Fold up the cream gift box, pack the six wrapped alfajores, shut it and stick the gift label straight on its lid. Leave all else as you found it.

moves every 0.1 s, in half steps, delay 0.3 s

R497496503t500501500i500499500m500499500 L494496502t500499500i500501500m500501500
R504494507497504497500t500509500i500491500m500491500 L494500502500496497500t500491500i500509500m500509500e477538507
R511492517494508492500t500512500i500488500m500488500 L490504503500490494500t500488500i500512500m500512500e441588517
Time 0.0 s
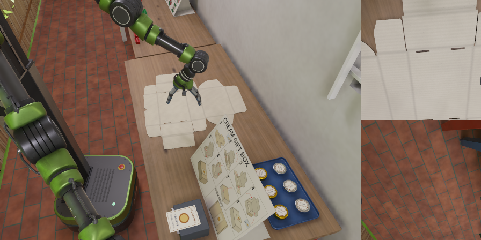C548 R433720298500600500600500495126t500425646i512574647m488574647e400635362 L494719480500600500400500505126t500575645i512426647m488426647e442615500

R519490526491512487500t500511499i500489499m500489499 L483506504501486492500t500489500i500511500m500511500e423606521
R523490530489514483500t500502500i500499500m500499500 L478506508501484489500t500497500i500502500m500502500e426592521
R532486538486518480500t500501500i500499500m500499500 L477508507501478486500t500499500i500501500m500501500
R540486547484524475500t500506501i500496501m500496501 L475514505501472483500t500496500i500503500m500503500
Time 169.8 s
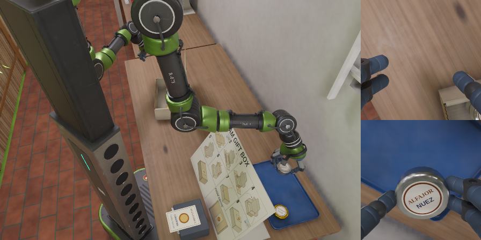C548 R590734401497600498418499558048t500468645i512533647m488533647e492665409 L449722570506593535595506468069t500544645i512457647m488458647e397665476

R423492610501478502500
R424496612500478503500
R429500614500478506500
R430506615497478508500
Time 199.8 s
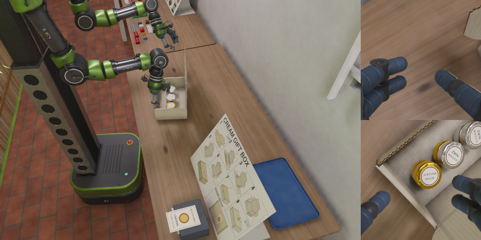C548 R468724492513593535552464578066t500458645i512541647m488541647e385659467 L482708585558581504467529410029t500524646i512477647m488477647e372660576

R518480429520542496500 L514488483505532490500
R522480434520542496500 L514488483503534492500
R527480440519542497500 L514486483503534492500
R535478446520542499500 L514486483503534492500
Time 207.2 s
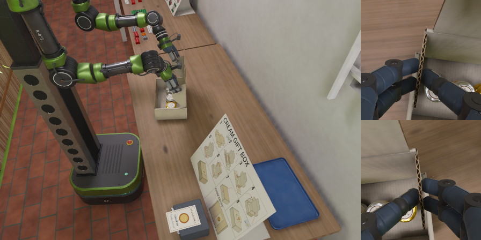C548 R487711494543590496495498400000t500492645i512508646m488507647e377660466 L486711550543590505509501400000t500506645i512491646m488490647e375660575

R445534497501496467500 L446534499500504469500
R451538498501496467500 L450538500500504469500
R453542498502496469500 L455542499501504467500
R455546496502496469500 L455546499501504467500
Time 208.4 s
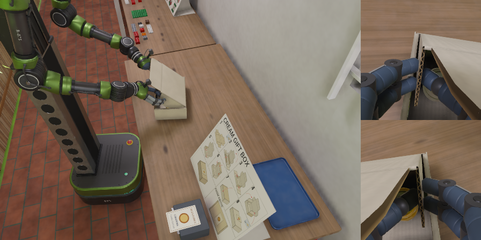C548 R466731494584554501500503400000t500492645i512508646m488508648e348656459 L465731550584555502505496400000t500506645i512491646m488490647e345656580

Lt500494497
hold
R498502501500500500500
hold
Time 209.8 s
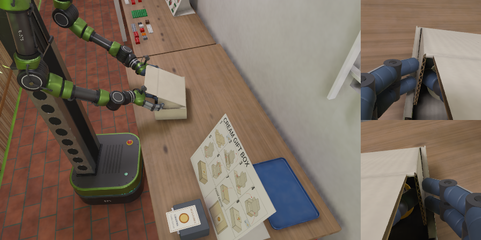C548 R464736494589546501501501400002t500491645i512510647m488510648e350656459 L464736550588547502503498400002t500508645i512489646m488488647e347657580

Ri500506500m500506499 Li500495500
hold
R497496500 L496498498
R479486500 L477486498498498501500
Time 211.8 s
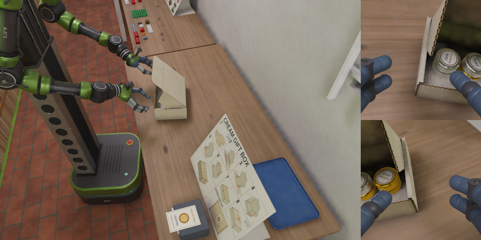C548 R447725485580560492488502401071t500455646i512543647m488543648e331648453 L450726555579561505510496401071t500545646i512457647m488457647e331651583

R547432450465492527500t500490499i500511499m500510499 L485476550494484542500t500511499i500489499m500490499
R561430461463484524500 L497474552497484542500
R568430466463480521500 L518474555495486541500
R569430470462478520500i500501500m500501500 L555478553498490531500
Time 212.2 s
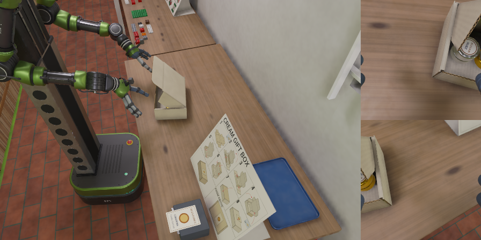C548 R447713473566572479484486402126t500426646i512571647m488571647e326646462 L445721564558581510522496402126t500572646i512428647m488428647e328649575

R570430472462478520500 L591484546498494520500
R570430474462478520500 L618490536499500511500
R570430474463478521500 L627494528500504506500
R569430476463478521500 L629500516500510506500
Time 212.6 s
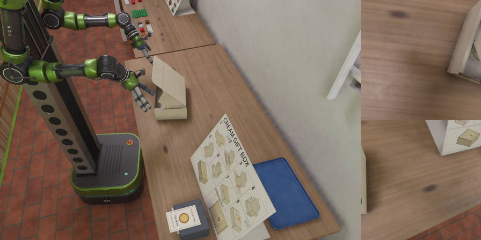C548 R457702467560574472498466406126t500425645i512574646m488574646e335651464 L450718572542590511528499404126t500575645i512425646m488426646e336653571

R567430477463476521500 L628506502499518508500
R563436488464476520500 L623516481498526513500
R556444504466474519500 L618524465497532518500
R545460538467470517500 L605530444497532521500
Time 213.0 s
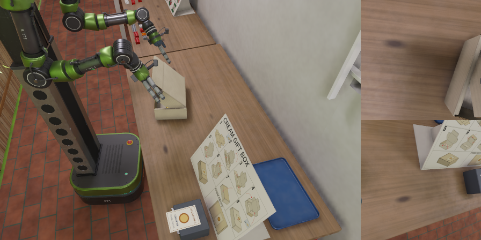C548 R470690462556574463515447417126t500425645i512574646m488574646e354658464 L472718577538592510525500403126t500575645i512425646m488425646e359659573

R533476569469468516500 L592530426495528522500
R523492601472464513500 L570532406495518522500
R515502619475464514500 L551532393497510521500
R508506630478466511500 L531542392499508517500
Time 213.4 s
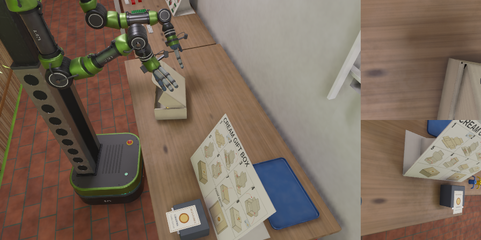C548 R480681464554572457535434433126t500425645i512574646m488574646e374660465 L492723569528596503507501400126t500575645i512425646m488425646e387658577

R503508636482470510500 L522554400500510513500
R496510637488478508500 L512570421499514508500
R486514635495488507500 L504580446498516504500
R465532619503494510500 L494576471498514501500
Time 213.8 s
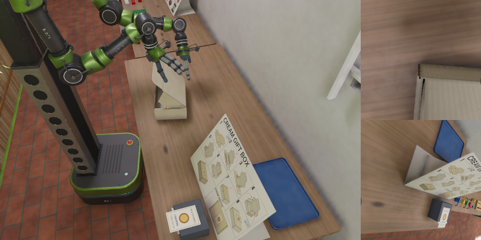C548 R483682488558570458554428455126t500425645i512574646m488574646e386659470 L501731549515599500499501400126t500575645i512425646m488425646e410651573

R444554598510498515500 L488564486
R425578564517500523500 L488540495
R419594532521500527500
R421608507523500533500
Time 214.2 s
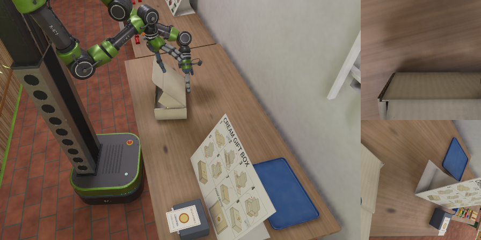C548 R479687509556573460560431459126t500425645i512574646m488574646e390658476 L502745542513599499491500400126t500575645i512425646m488425646e423644569

R428614493524500535500 L496498498
R443606488522500532500
R458592491519500526500t500498499
R468582493515500521500
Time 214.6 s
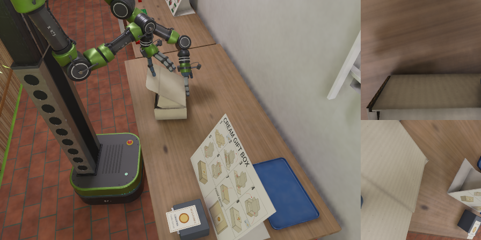C548 R467703514544584469569446452126t500426646i512574647m488574646e386658474 L501747542513599499491500400126t500575645i512425646m488425646e424642569

R474580494514500520500t500497499
R482594494514498522500
R492606494515498524500
R500600494514500520500
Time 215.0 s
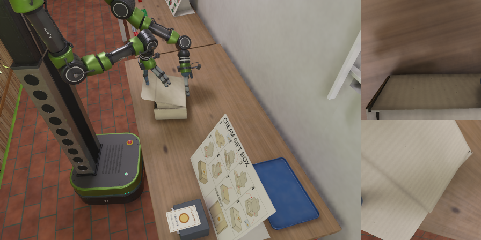C548 R460719513530593479576463447126t500426646i512574647m488574646e383659470 L501747542513599499491500400126t500575645i512425646m488425646e424642569

R502582496510500512500
R497560500498500494500
R490548503486500478500
R488536508479500466500t500502501
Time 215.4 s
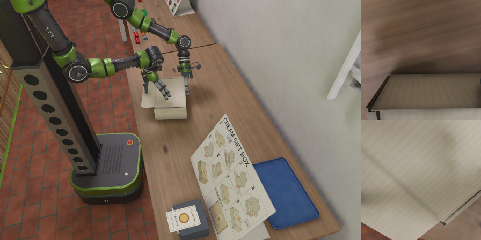C548 R459738512517598488581479445126t500423645i512574647m488574646e388658472 L501747542513599499491500400126t500575645i512425646m488425646e424642569

R485530507477500464500
R490522506481500469500t500504502
R494518505484500475500
R497512503490500482500t500505502
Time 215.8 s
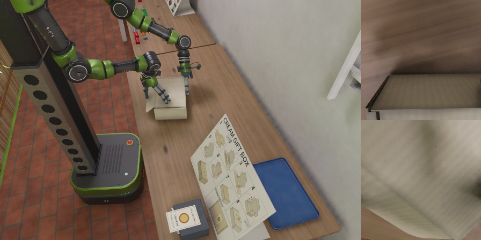C548 R458744513527594481578466447126t500422644i512574646m488574646e386659472 L501747542513599499491500400126t500575645i512425646m488425646e424642569

R500502503t500506503
R500486500t500507503m500498501
R503470500i500498501m500497501
R506452500m500498501
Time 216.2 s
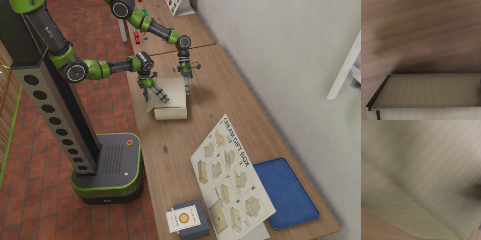C548 R456747513539588473573453451126t500422644i512576646m488576646e383659472 L501747542513599499491500400126t500575645i512425646m488425646e425642569

R511440501t500506502m500499500
R520436502500502500500m500501500
R527438501501502502500t500507503m500501500
R538442502504502505500
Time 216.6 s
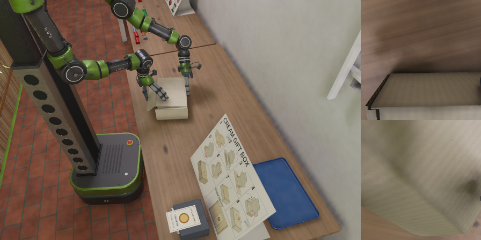C548 R457741513539588473573452451126t500423645i512574647m488573647e381659470 L501747542513599499491500400126t500575646i512425646m488425646e425642569

R544448499505502506500t500507503
R551464498506502508500
R551478498508502509500
R539490496
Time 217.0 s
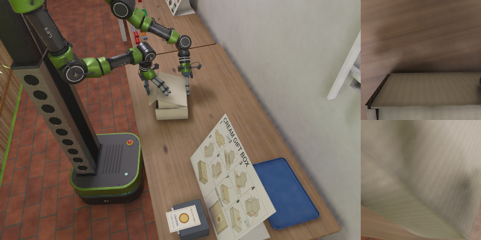C548 R461733513537589474574455450126t500425646i512574647m488574647e382659471 L501747542513599499492500400126t500575646i512425646m488425646e425642569

R521494497
Rt500504501
Lt500501500
Rt500503501
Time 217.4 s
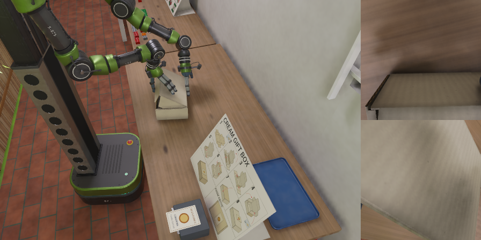C548 R468730513532592478576461448126t500426646i512574647m488574647e390658474 L501747542513599499492500400126t500575646i512425646m488425646e425642569

Rt500502501
hold
R503502503501500502500t500500499i500492500m500491500
R505510509504500505500t500499500i500488500m500488500
R510514512505502506500t500499500i500489500m500489500
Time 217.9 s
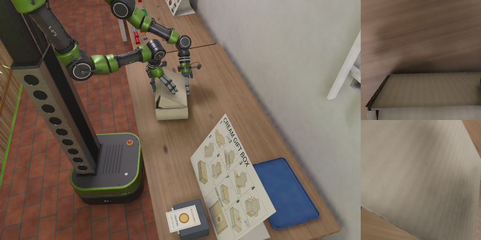C548 R468730513532592478576461448126t500427646i512574647m488574647e390658474 L501747542513599499491500400126t500575646i512425646m488425646e425642569

R515512508506502508500t500505501i500502500m500503500
R518510503509502511500t500516504i500498502m500498502
R516510500511500517500t500526506i500488504m500486504
R510510497514500520500t500529506i500480504m500475505 Lt500500499
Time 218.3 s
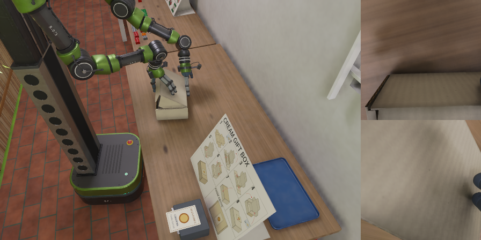C548 R469732514529593479577464448121t500424645i512562647m488563647e392657475 L501747542513599499491500400126t500575646i512425646m488425646e425642569

R503514495514500520500t500521503m500473504
R493514495514500520500t500512500i500490500m500476502
R486516496514500520500t500505499i500497499m500489501
R479520497514502522500t500498499i500501499m500494501 Lt500502499
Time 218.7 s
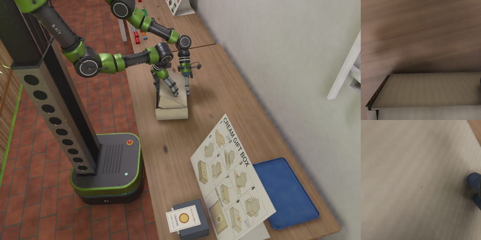C548 R472734514520597486580475446093t500447651i512553651m488561649e399656477 L501747542513599499491500400126t500575646i512425646m488425646e425642569

R475520495515502524500t500492499i500503500m500497501 Lt500503499
R469520495515502527500t500493499i500503500m500496501
R469522492515504527500t500499499i500497500m500491501
R472518492514504522500t500506500i500493500m500489502
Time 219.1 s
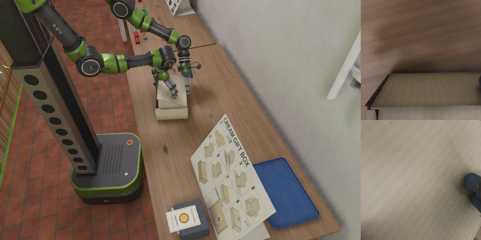C548 R470735514513599491582484445097t500447649i512557649m488564647e400655476 L501747542513599499492500400126t500574645i512425646m488425646e425642569

R476516494511504519500t500508500i500491501m500488502
R482512497t500508500i500490501m500489502
R489508499505502509500t500507500i500490501m500489501 Lt500500501
Rt500508499i500488500m500490500 Lt500499501
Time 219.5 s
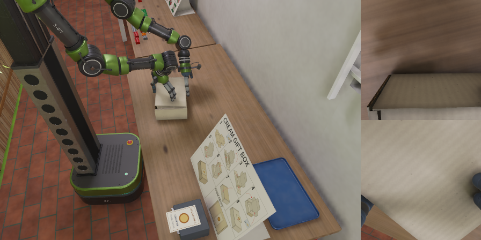C548 R466738514503600498583496445104t500442648i512562648m488564647e402655476 L501747542513599499491500400126t500576645i512425646m488425646e424642569

R493506498t500490498i500502499m500503499
Rt500487498i500504499m500505499
Ri500506499m500507498
Lt500499500
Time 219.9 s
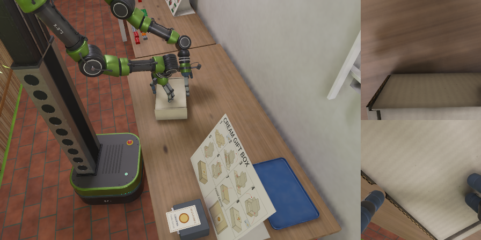C548 R465738514499600501583501444087t500452648i512557648m488555648e403655476 L501747542513599499491500400126t500577645i512425646m488425646e424642569

Ri500505499m500506498
R499500498500500500500m500501500 L499498498500500500500
Ri500505500m500499501
Ri500505500m500498501 Lt500499500
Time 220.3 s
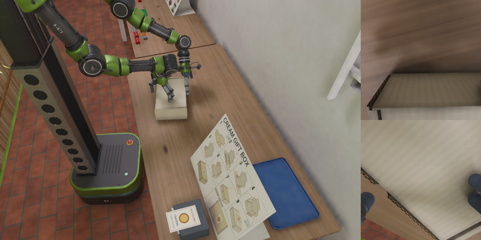C548 R464739514499600501583501444103t500439646i512558646m488560646e403655476 L501747542513599499491500400126t500576645i512425646m488425646e425642569

hold
hold
R495500497501500502500m500499500
R492502497501502504500i500499500
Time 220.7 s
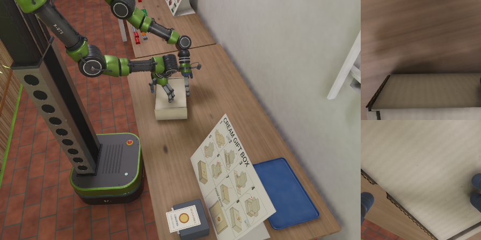C548 R464739514499600501583501444106t500439646i512563646m488561646e402655475 L501747542513599499491500400126t500574645i512425646m488425646e425642569

hold
R492502497i500498500
Ri500497501 Lt500501500
Ri500496501m500498501
Ri500495501
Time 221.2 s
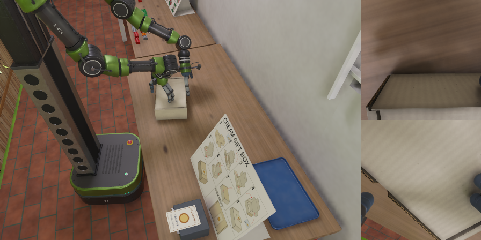C548 R464739514498600501582502443106t500439646i512564646m488561646e402655475 L501747542513599499491500400126t500574645i512425646m488425646e425642569

R496502498t500503500i500493501m500494501 L497492500t500496500i500505500m500505500
R496498498t500511499i500486500m500487500 L503460500t500488500i500513500m500513500
R496490498 L504422502t500488500i500512500m500513500
R494484500t500511500i500487501m500488500 L497398508499500493500t500489500i500511500m500512500
R497480500t500512500i500487500m500488500 L480394517497500487500t500489500i500511500m500512500
